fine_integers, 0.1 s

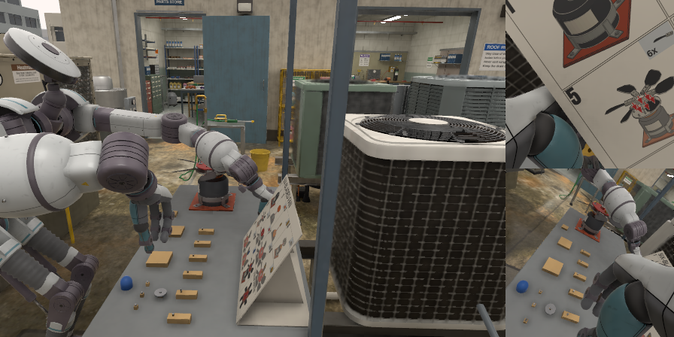R 601 -610 244, 0 0 -100, 30 95 0, 28, tips 21 34 153, 34 82 155, 9 82 154. L 954 -195 40, 0 0 -100, -99 13 0, 16, tips 22 -38 153, 34 -76 154, 9 -74 154. Base. Camera 752 -1294 637, 10 94 -31, 99 -10 2
60122,-61044,24384,-4747,-31042,7,2761,2113,3381,15310,3380,8165,15491,896,8199,15446,95391,-19540,4044,-20729,23556,38,1635,2214,-3827,15296,3362,-7580,15443,928,-7424,15402,0,0,0

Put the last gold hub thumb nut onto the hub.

60076,-61014,24396,-4748,-31044,21,2774,2088,3415,15304,3451,8127,15419,898,8198,15450,93240,-16912,9089,-21315,23029,46,145,2338,-5790,14699,3182,-6525,15079,822,-6560,15038,-5,-10,0
